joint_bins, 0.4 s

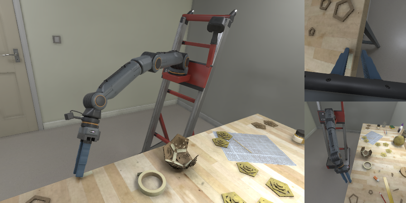R joints -14 80 32 24 37 14, 947 303 6, 47 37 -80, -13 -87 -47, 36. Torso joints 724. Camera 1120 816 521, -66 -64 -39, -72 69 8

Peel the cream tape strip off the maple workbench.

128 126 132 129 126 126 65 128
